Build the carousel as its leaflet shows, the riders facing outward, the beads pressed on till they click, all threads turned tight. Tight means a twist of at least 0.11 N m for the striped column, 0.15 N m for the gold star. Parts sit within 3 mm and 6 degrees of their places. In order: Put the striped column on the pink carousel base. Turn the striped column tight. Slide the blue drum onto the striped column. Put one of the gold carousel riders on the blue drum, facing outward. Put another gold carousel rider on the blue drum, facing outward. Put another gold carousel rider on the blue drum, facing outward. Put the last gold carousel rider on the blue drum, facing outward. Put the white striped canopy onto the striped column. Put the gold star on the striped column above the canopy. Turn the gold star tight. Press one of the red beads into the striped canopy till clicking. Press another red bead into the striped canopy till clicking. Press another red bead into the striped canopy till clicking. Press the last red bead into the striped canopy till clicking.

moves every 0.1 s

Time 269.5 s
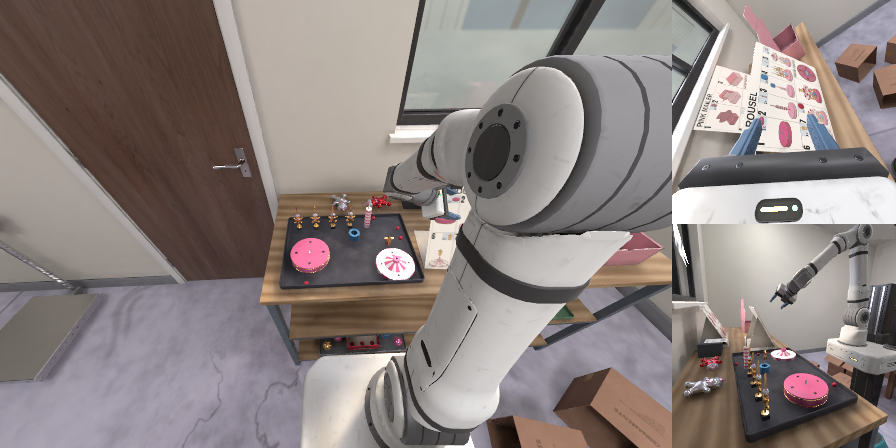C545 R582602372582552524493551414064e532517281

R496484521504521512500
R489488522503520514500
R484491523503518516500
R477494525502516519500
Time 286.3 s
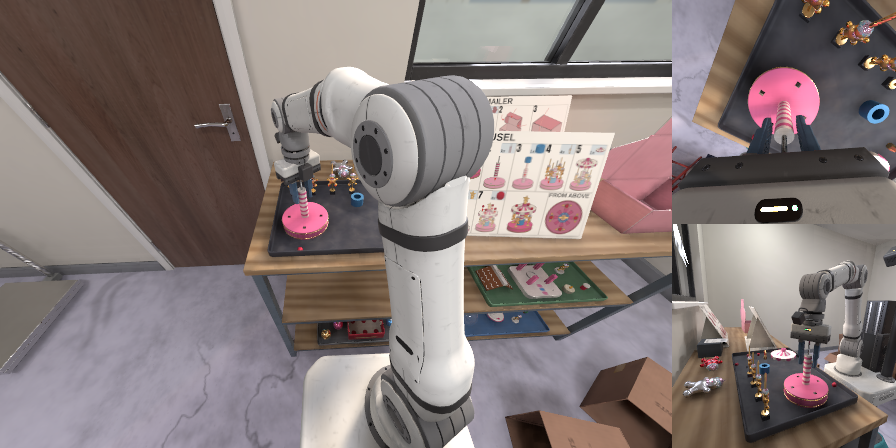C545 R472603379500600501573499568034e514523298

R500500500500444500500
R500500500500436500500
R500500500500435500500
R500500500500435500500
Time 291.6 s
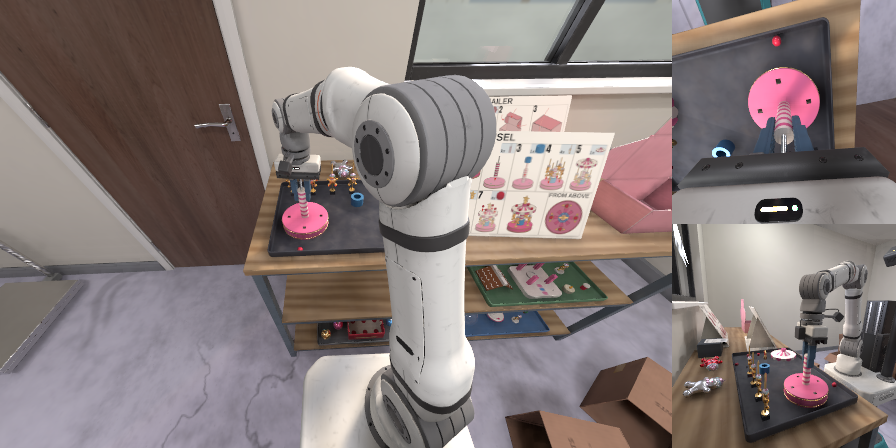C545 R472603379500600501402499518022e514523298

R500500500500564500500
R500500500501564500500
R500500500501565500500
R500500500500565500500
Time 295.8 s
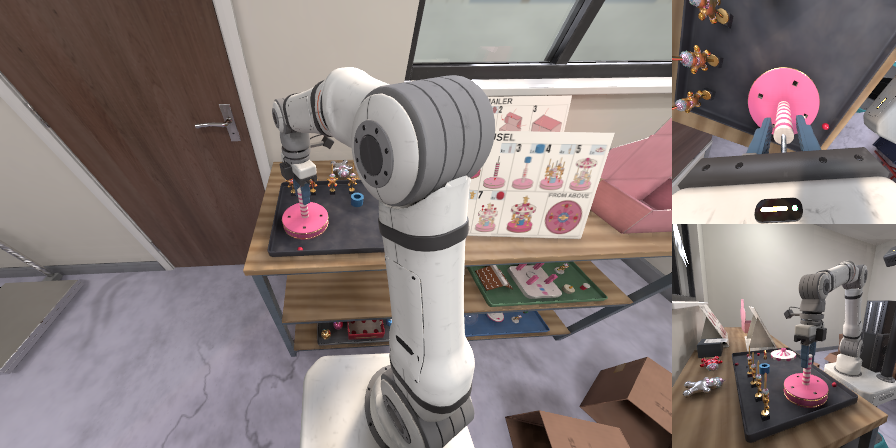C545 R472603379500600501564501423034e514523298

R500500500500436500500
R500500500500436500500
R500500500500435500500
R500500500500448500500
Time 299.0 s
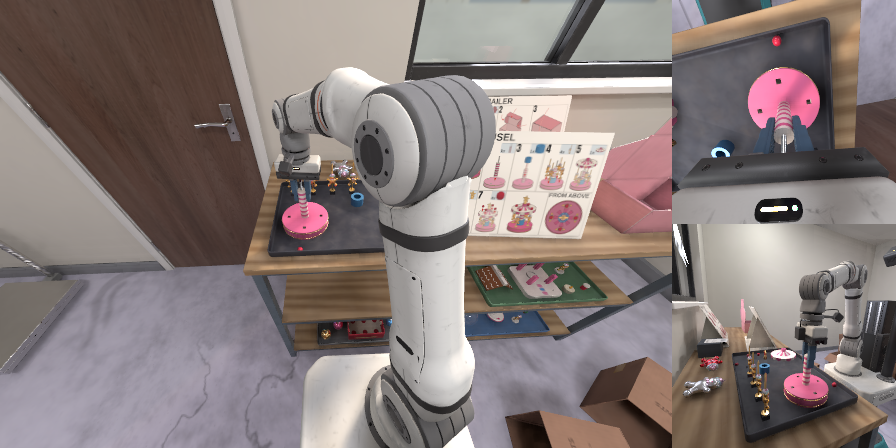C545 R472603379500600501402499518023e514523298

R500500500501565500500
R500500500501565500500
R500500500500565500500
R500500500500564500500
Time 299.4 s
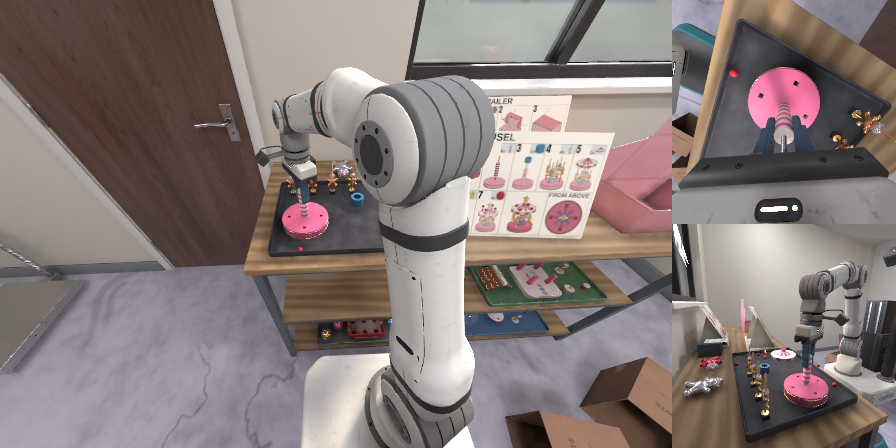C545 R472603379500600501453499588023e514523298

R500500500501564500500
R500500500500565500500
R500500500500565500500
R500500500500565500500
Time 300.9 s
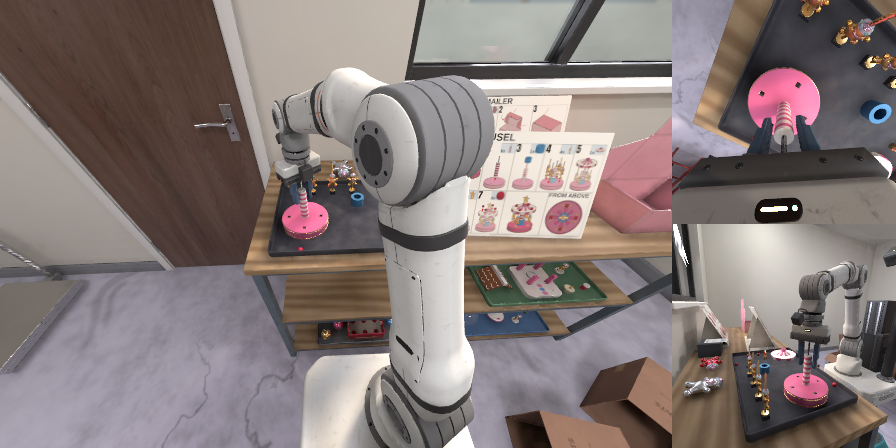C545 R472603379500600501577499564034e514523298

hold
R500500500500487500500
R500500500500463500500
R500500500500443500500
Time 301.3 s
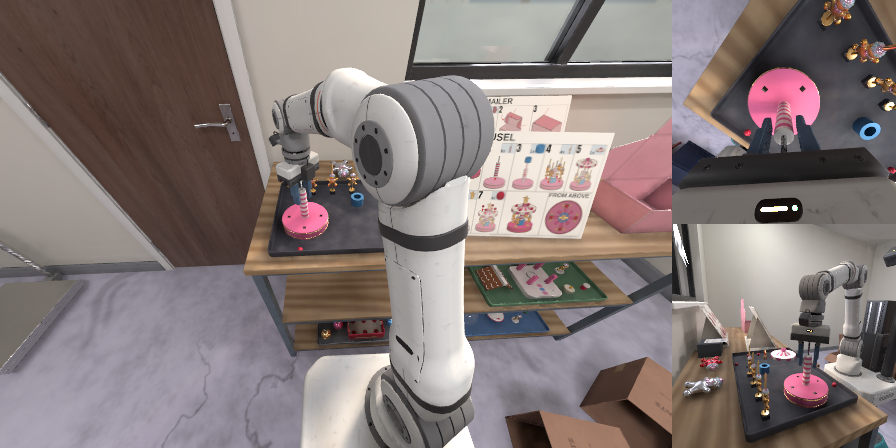C545 R472603379500600501553499585034e514523298

R500499500500436500500
R500499500500435500500
R500500500500436500500
R500500500500436499500
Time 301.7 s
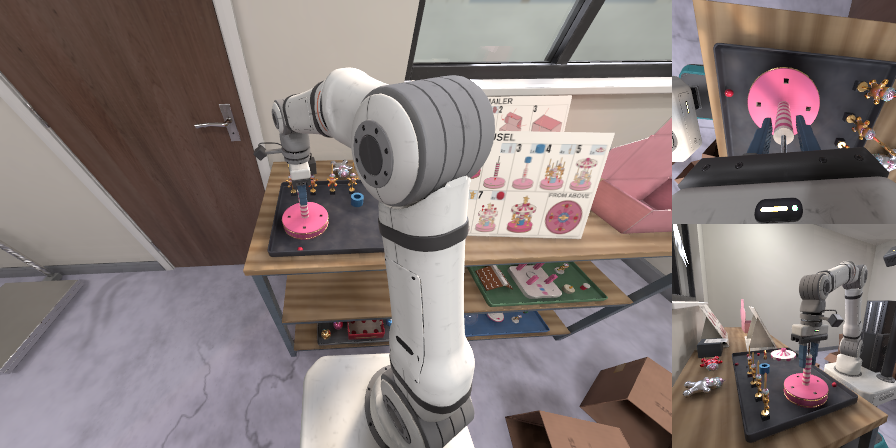C545 R472603380500600502466498594034e514523298

R501500500500435499500
R500500500500435500500
R500500500500435500500
R500500499500436500500
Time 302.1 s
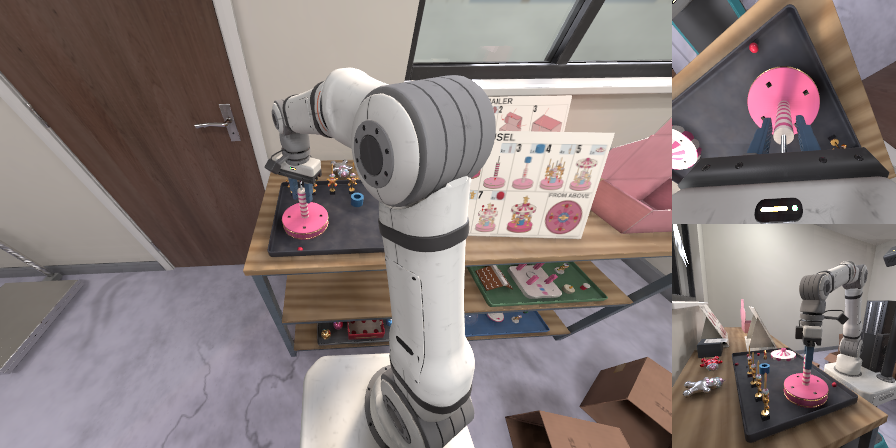C545 R472603380500600502405499532034e514523298

R500499499500436500500
R500499500499435499500
R500500500500435499500
R500501500500435500500
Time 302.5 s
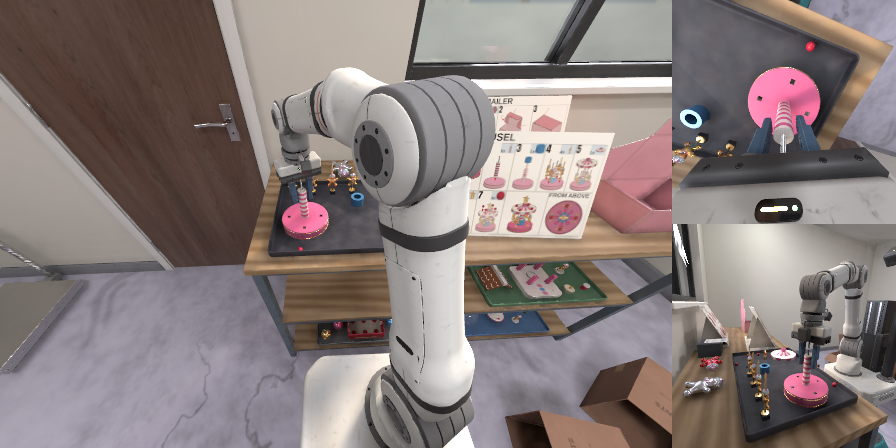C545 R472604379500600502416501446034e514523298

R501500500500436500500
R500499500500436499500
R500500500500435499500
R500500500500435500500
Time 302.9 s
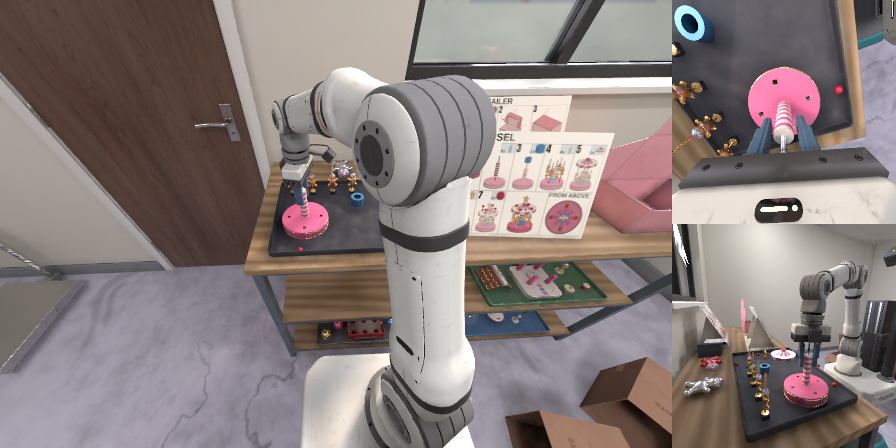C545 R472603379500600502491502400034e514523298

R500500500499435500500
R500500500500436500500
R500500500500436500500
R501499500500435500500
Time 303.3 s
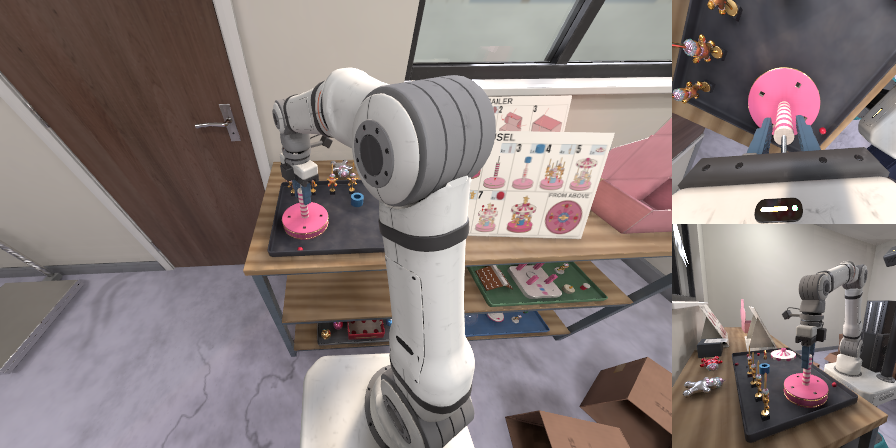C545 R472603380499600501572501430034e514523298

R500499500500435499500
R500500500500435500500
R500500499500436500500
R500500500500449500500
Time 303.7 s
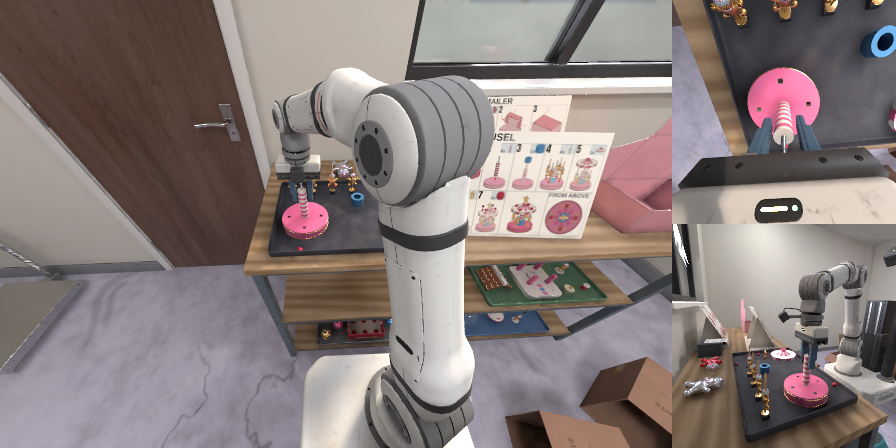C545 R472603379500600501599500512034e514523298

R500499500500473500500
R500500500500492500500
hold
hold
R500499500500500500479
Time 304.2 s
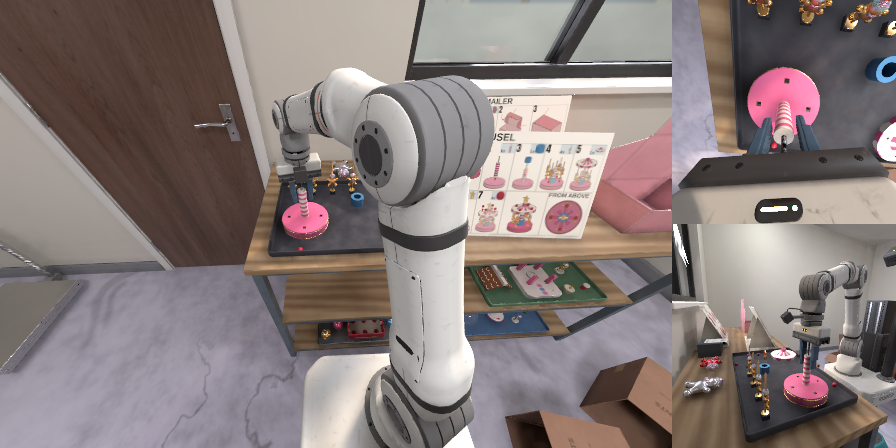C545 R472603379500600501597500526034e514523298

hold
R500500500
hold
hold
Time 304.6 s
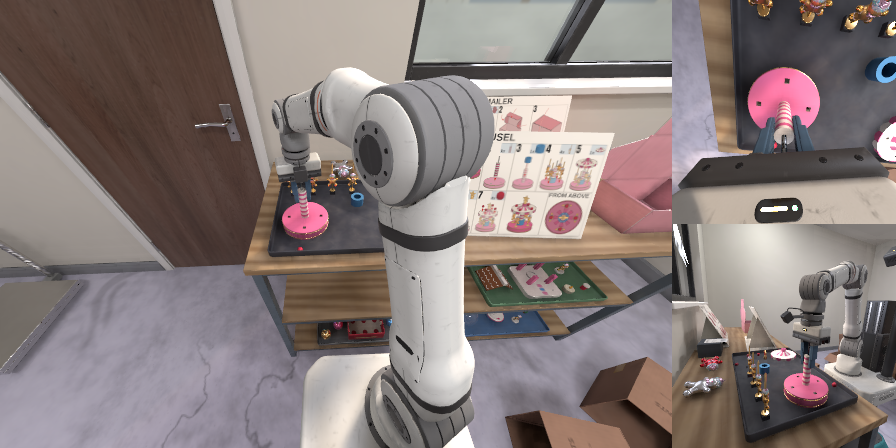C545 R472603379500600501597500526023e514523298

hold
R500500500500504500500
R500500500500525500500
R500500500500548500500
R500500500500562500500
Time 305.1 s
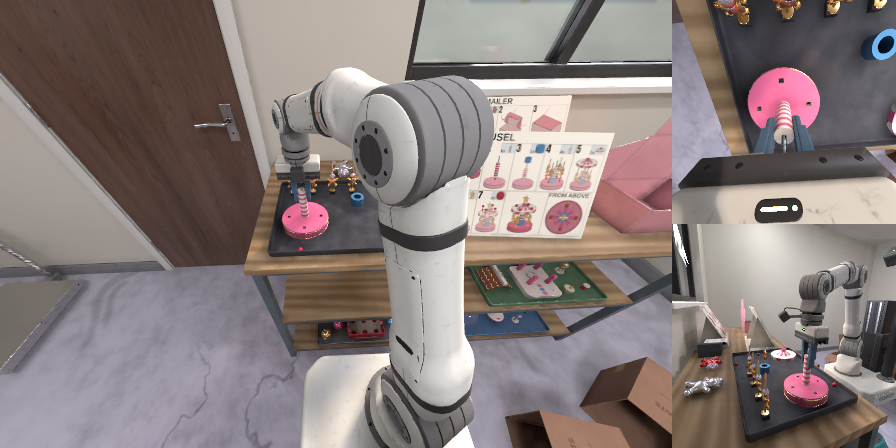C545 R472603379500600501600500494023e514523298

R500500500500564500500
R500500500501565500500
R500500500501565500500
R500500500501565500500
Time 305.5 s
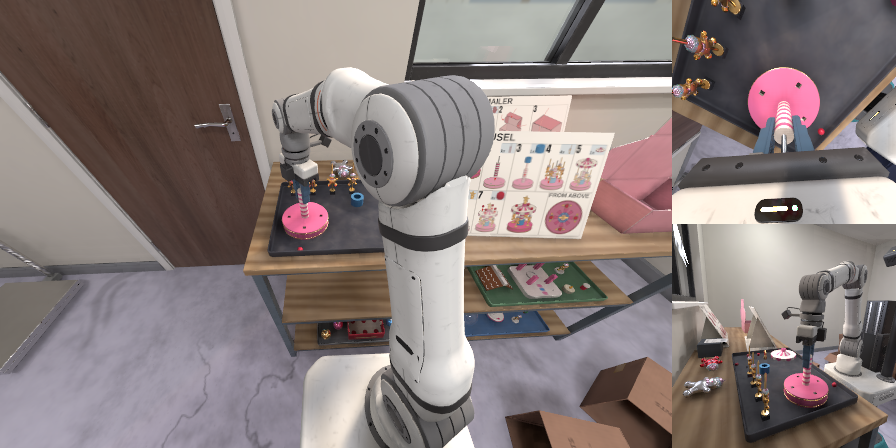C545 R472603379500600501557501418023e514523298

R500501500501564500500
R500501500501564500500
R500501500501565500500
R500501500501565500500
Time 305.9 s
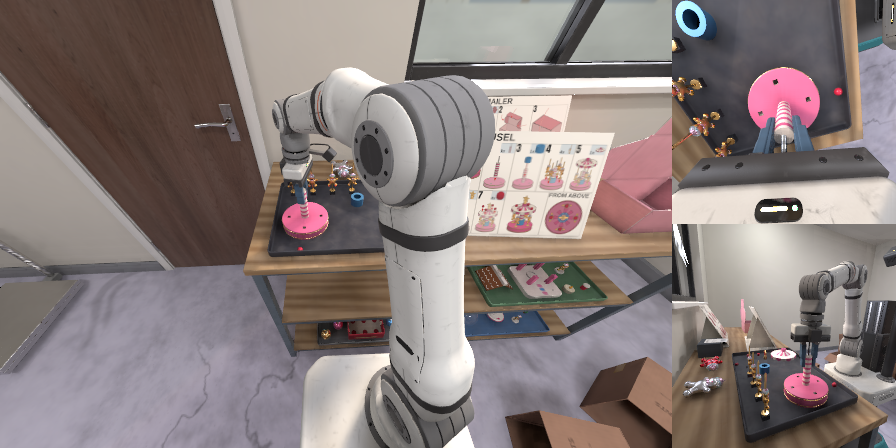C545 R472603379500600501483501402023e514523298

R500501500501565500500
R500501500501564500500
R500501500501564500500
R500501500501565500500
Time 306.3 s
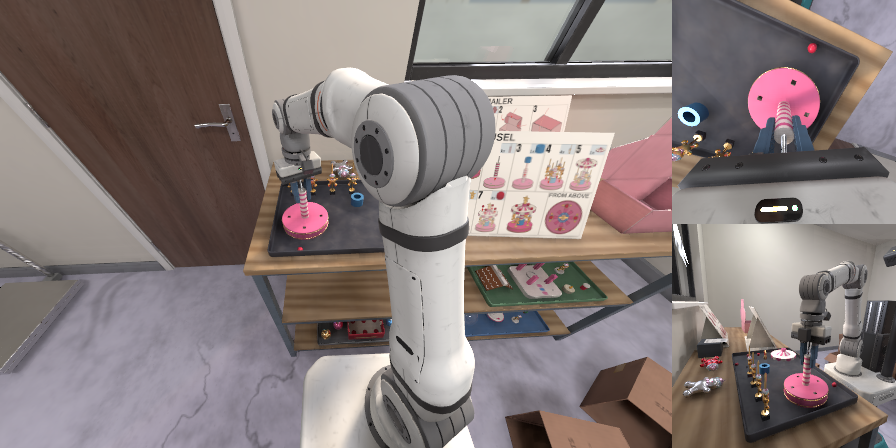C545 R472603379500600501407500462023e514523298

R500501500501565500500
R500501500501565500500
R500501500501565500500
R500501500501565500500
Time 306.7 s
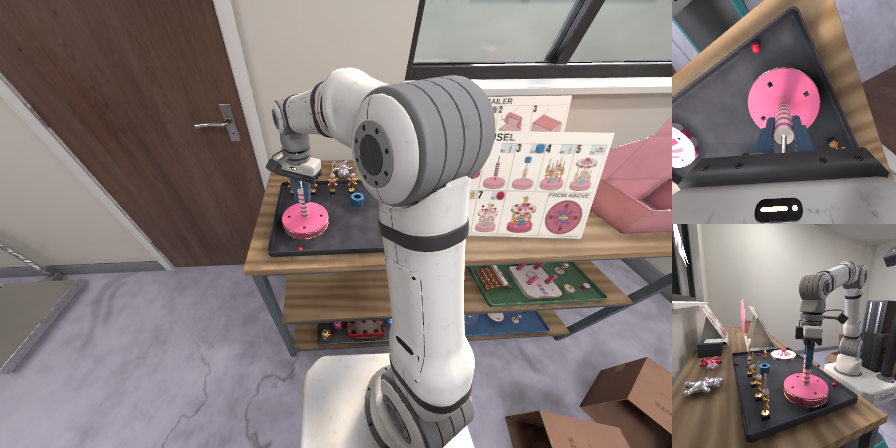C545 R472603379500600501413499550023e514523298

R500501500500564500500
R500501500500564500500
R500501500500565500500
R500501500500565500500
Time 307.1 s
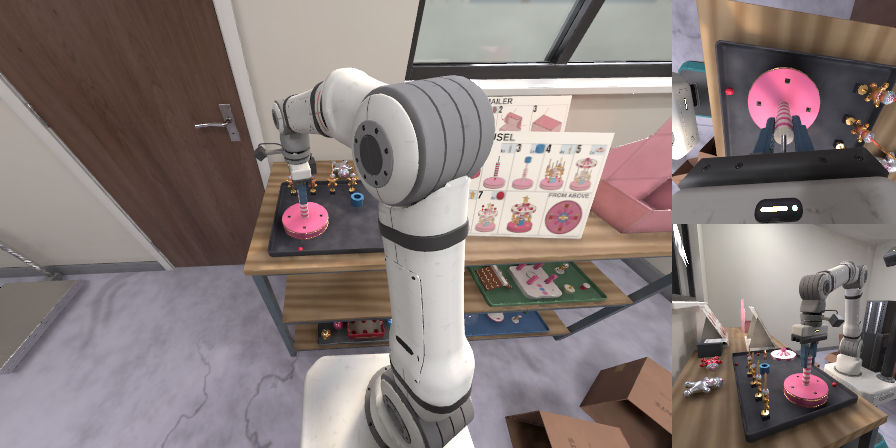C545 R472603379500600501485499599023e514523298

R500501500500565500500
R500501500500564500500
R500501500500560500500
R500501500500540500500
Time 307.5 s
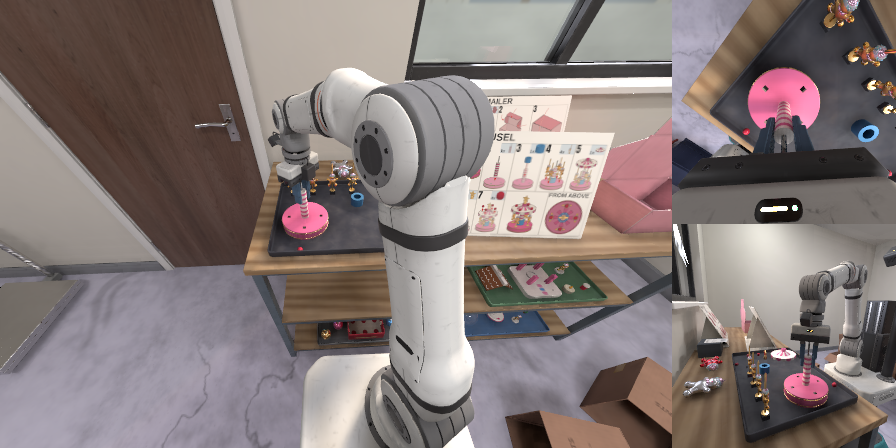C545 R472603379500600501566499575023e514523298

hold
R500501500500503500500
hold
hold
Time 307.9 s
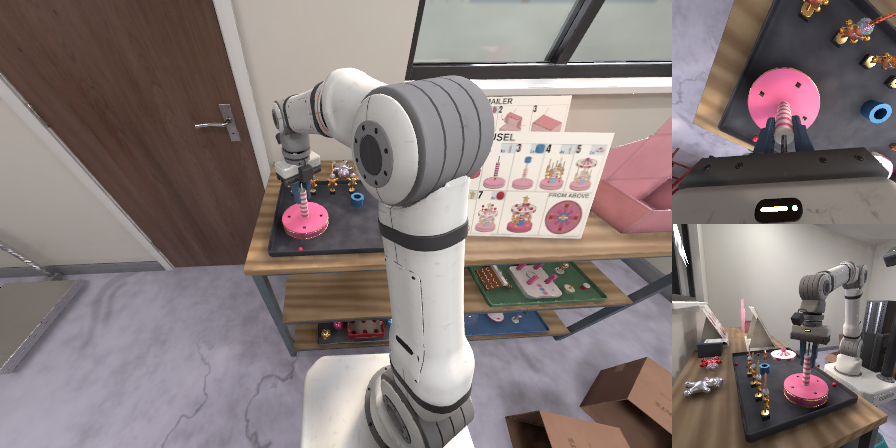C545 R472603379500600501577499564023e514523298

R500501500500499500511
hold
hold
hold
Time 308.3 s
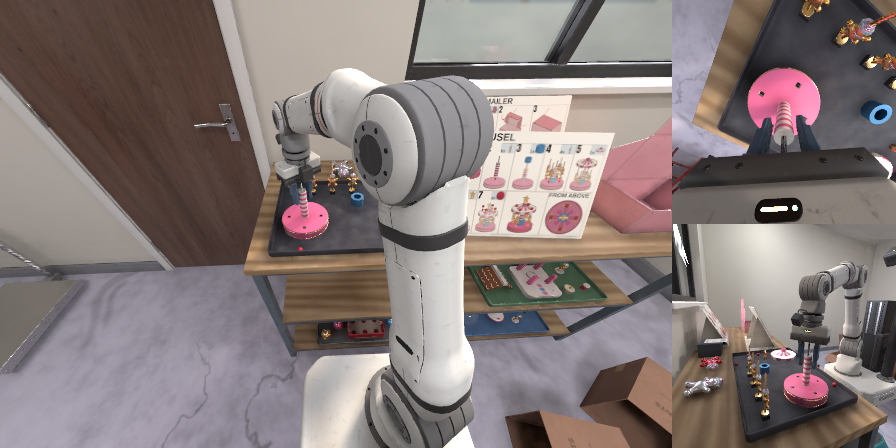C545 R472604379500600501577499564034e514523298

R500499500500488500500
R500499500500465500500
R500500500500447500500
R500500500500440500500
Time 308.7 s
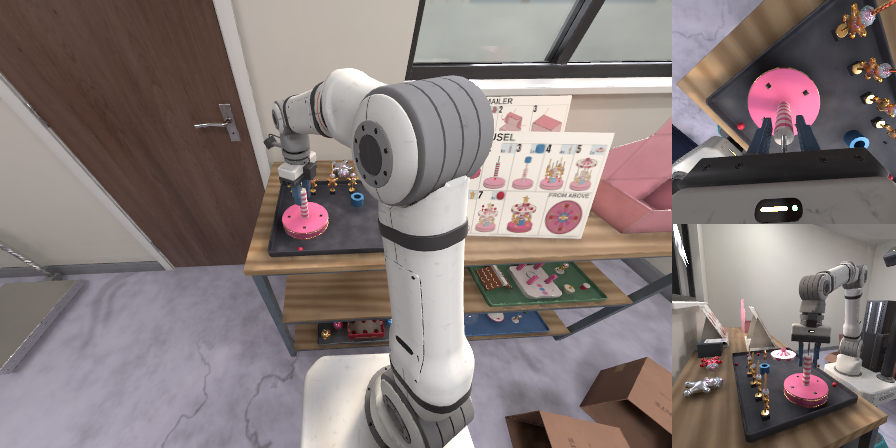C545 R472604379500600501535499593034e514524298

R500500500500440499500
R500499500500440499500
R500500499500440500500
R501500500500439500500
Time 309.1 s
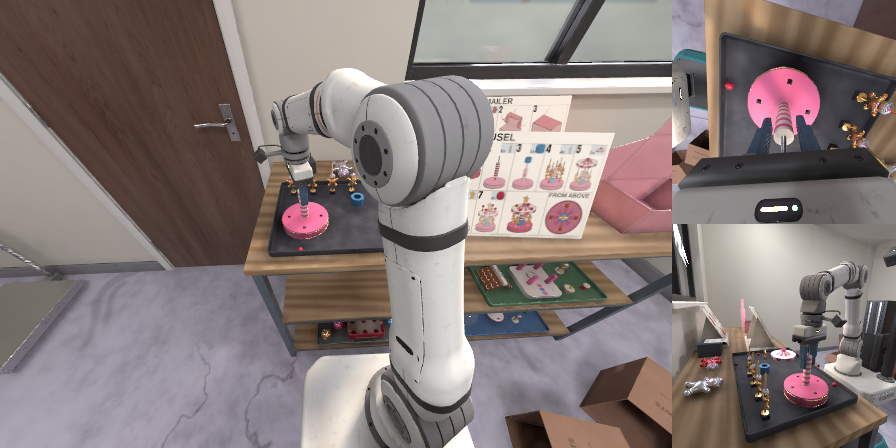C545 R472604379500600502454498589034e514523298

R501500500500439500500
R500499500500440500500
R500500500499440500500
R500500500500440499500
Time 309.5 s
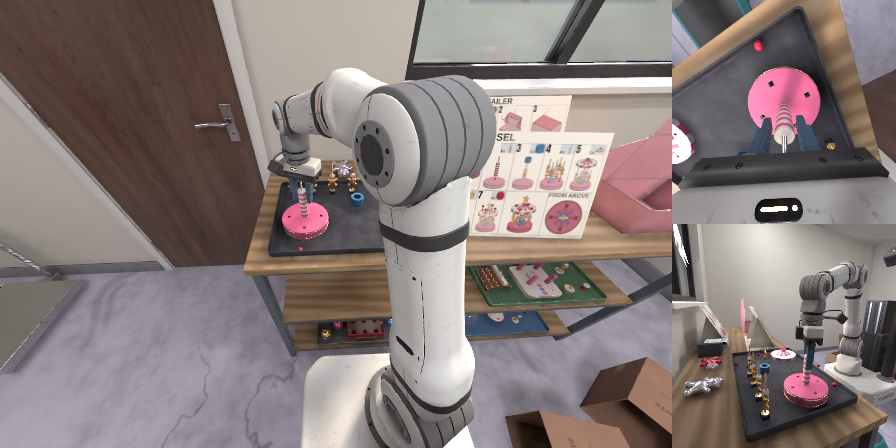C545 R472604380500600502403499525034e514523298

R500500500500439499500
R500499499500439500500
R500500500499452500500
R500500500500475500500
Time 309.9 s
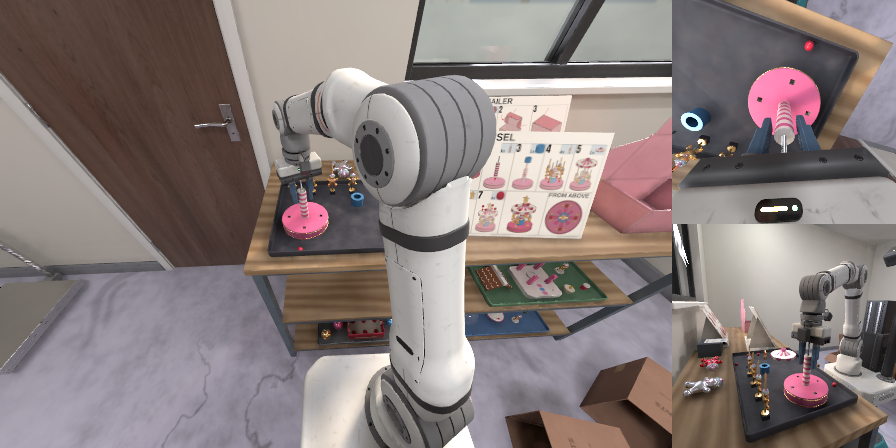C545 R472604379500600502411500454034e514523298

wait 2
R500500500
R500500500500500500479
R500500500
hold
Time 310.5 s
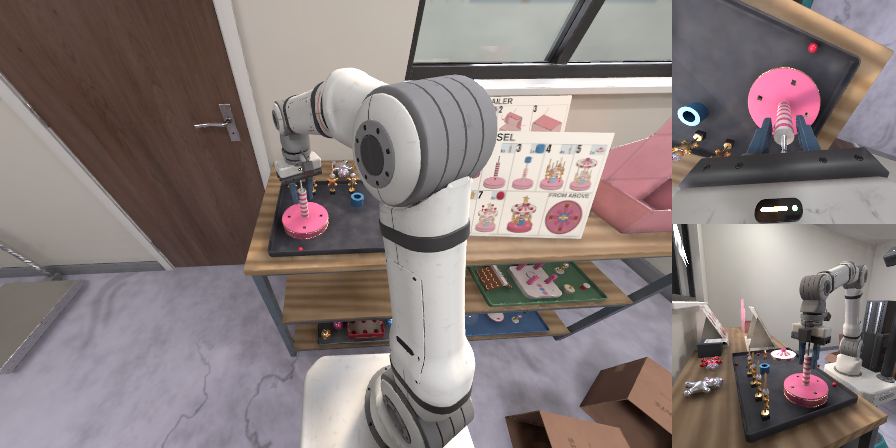C545 R472604379500600502412501452034e514523298

hold
hold
hold
hold
hold
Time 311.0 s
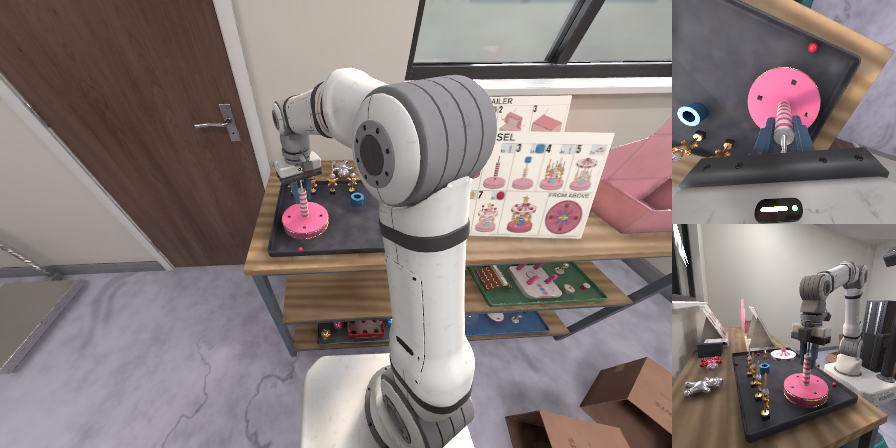C545 R472604379500600502412501452023e514523298

hold
hold
R500500500500504500500
R500500500500524500500
R500500500500546500500
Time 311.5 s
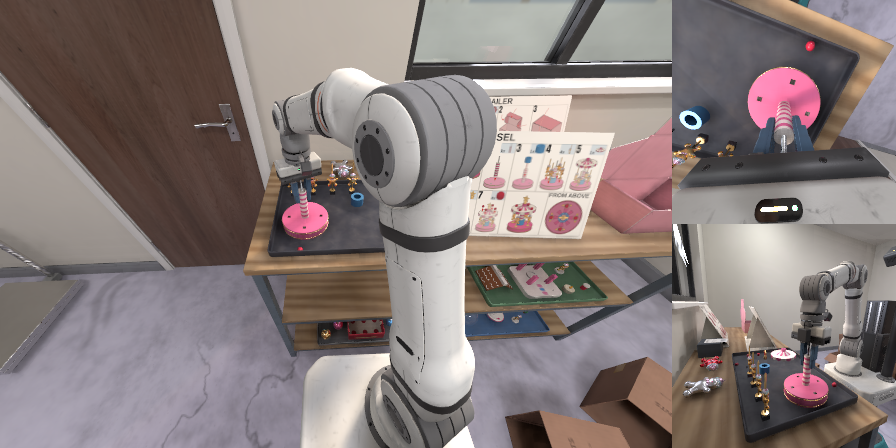C545 R472604379500600502407500463023e514523298

R500500500500559500500
R500500500500562500500
R500500500500562500500
R500500500500562500500
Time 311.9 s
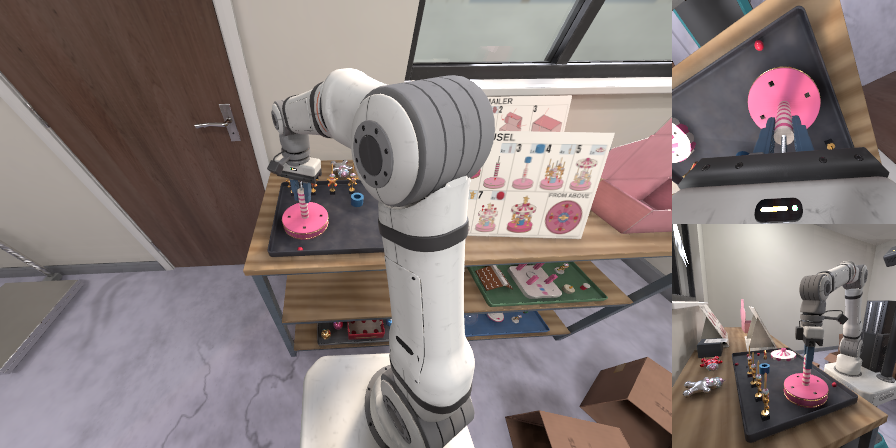C545 R472604379500600502410499544023e514523298

R500500500500562501500
R500500500500562501500
R500500500500562500500
R500500500501559500500
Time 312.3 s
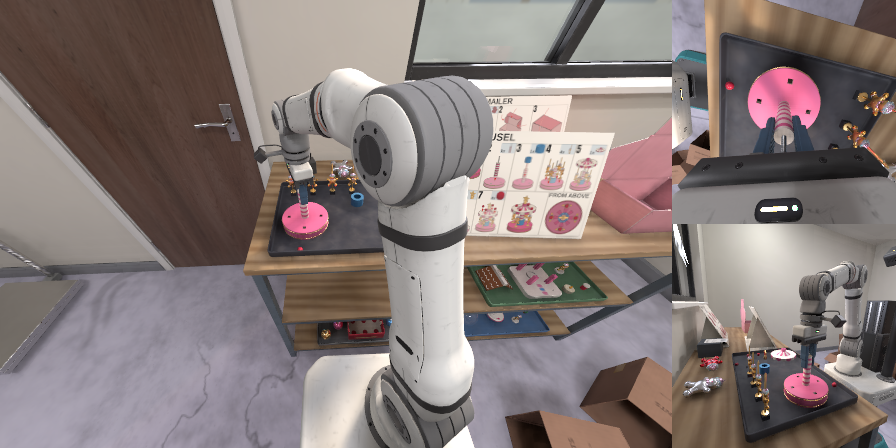C545 R472604379500600501474499597023e514524299

R500500500501539500500
R501500500500517500500
hold
hold
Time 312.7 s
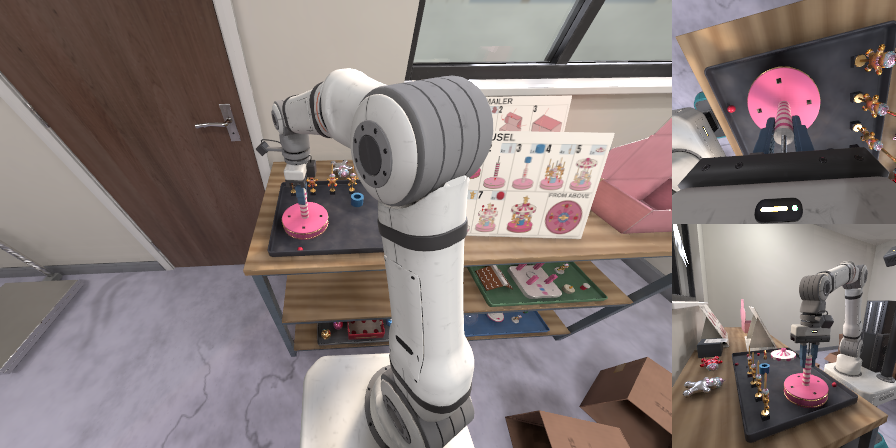C545 R472604379500600501508499600023e514524298

R500500500500501500527
hold
hold
hold
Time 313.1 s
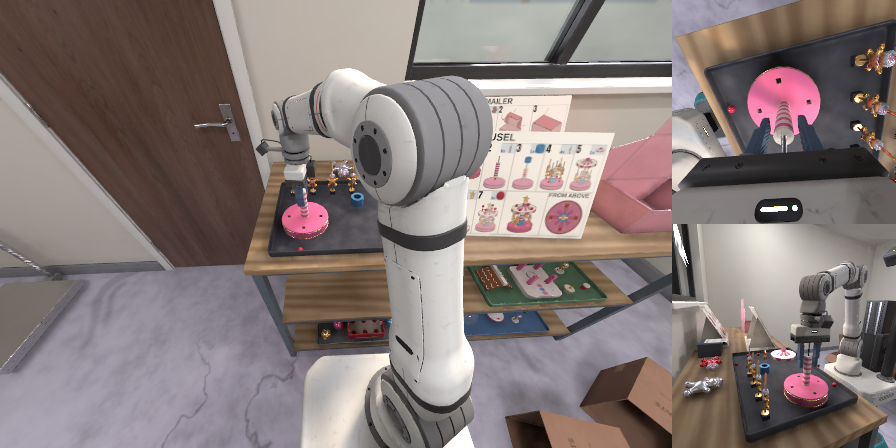C545 R472604379500600501508499600043e514524298

hold
hold
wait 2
R500489500500500500508
R500477500
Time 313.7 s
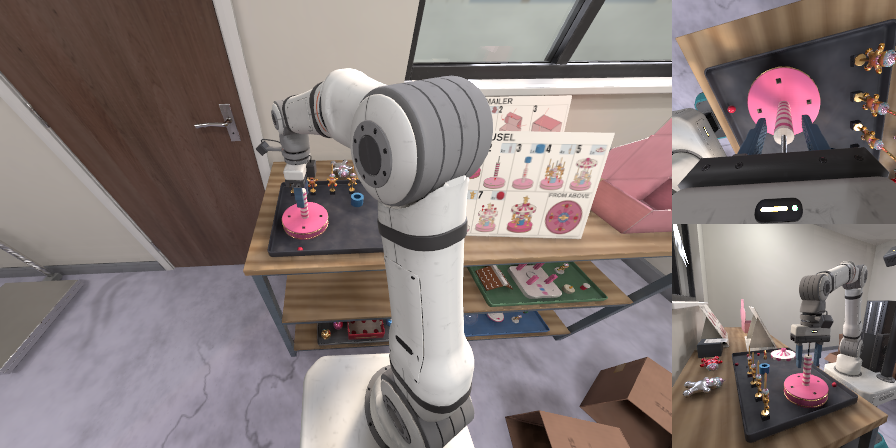C545 R472603379500600501509499600050e514523298

R501464500
R503460500501497500500
R509466503501490497500
R517479505500481494500
